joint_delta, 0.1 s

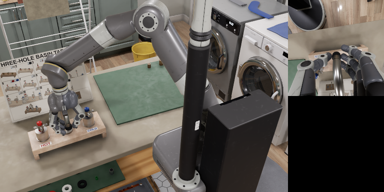R joints -31 28 24 99 -31 64 -35, 417 418 170, 0 0 -100, 22 98 0, 27, tips 0 -25 175, 30 23 178, 0 25 178, -30 23 177. Torso joints 813. Base. Camera -586 558 1054, 71 -35 -61, -45 -89 -2

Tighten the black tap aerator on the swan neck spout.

R482495476502516496615483t500506498i500497499m500497498r500498499 B500500500
